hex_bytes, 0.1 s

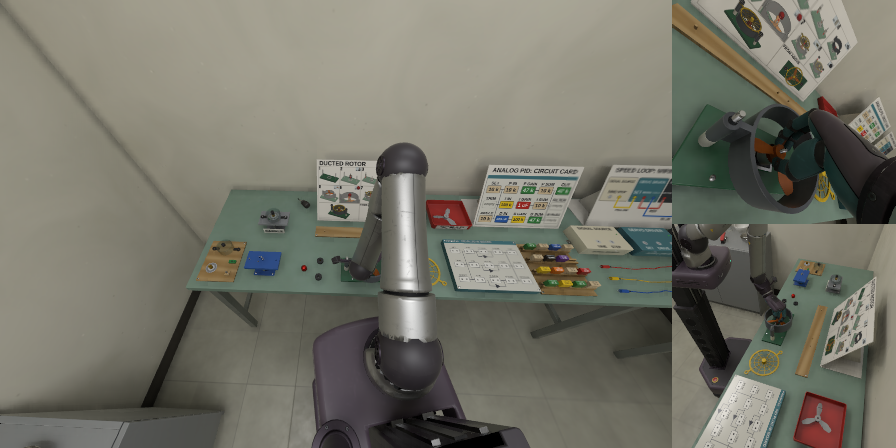R 142 826 441, 22 97 4, 29 -10 95, 16, tips 15 29 125, 24 60 126, 5 60 125, -10 43 55, -22 42 51. Base. Head -10 52. Camera 897, 0 79 62, 100 0 0

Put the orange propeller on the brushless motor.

800800800800800800CF87F37E280080081A7F47FF8267FF800800800800800800800800800800800
